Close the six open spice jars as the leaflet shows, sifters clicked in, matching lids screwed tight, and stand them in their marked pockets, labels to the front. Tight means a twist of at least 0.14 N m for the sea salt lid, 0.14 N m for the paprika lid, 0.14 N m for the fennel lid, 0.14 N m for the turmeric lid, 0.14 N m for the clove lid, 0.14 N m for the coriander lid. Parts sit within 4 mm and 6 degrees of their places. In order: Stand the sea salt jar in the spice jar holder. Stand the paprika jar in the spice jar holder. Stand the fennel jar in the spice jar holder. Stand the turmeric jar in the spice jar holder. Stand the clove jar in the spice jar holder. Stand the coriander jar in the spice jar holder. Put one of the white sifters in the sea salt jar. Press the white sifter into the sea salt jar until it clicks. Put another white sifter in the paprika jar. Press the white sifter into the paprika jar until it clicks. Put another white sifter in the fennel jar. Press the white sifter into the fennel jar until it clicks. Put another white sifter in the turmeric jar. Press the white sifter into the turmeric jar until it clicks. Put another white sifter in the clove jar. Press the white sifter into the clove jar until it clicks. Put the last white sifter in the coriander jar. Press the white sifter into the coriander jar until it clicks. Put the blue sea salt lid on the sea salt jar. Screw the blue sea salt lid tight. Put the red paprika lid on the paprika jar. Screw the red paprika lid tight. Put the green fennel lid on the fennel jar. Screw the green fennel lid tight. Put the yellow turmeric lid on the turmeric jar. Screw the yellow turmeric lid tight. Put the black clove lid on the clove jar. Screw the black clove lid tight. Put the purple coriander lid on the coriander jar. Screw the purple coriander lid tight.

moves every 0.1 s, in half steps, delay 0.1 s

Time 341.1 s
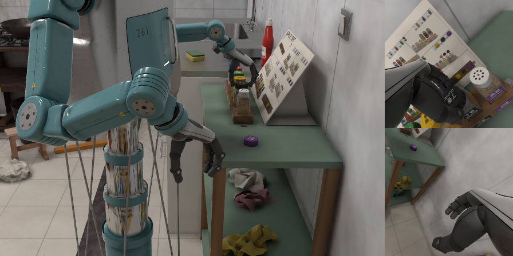C524 R499612455500600500586500551054t515512624i521581626m504581625e422591470 L545634663500600498401500489050t515486624i521421625m504421625e449587665

L502500500500430500500e518520482
L502500500500462500500
Le508504499
L500502498500498502500
hold
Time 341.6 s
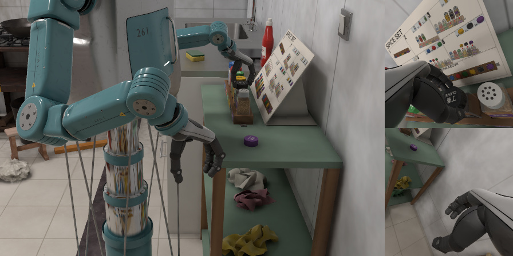C524 R499612456500600500586500551054t515512624i521581626m504581625e422591470 L545634663501600498414500449050t515486624i521421625m504421625e451592659

hold
Lt500497500i500503500m500503500e499494510
Lt500495500i500505500m500505500e500490516
Lt500495500i500505500m500505500
Lt500495500i500505500m500505500
